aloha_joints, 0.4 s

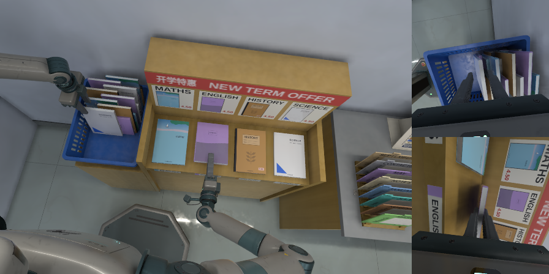R joints 17 52 -83 109 117 62 25, 504 -259 177, 96 12 -24, 24 3 97, 12. L joints 91 44 -124 100 84 -57 -26, 580 303 244, 0 0 -100, 99 12 0, 41. Torso joints 871. Base. Camera 194 -207 1248, 35 -1 -94, 21 -97 9
[1.580, 0.775, -2.163, 1.738, 1.460, -0.991, -0.458, 0.32, 0.291, 0.902, -1.453, 1.908, 2.035, 1.087, 0.434, 0.09, 0.871, 0.000, 0.000, 0.000]

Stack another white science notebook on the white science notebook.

[1.479, 0.746, -2.167, 1.689, 1.389, -0.927, -0.436, 0.32, 0.287, 0.892, -1.452, 1.886, 2.024, 1.083, 0.449, 0.35, 0.871, 0.000, 0.000, 0.000]
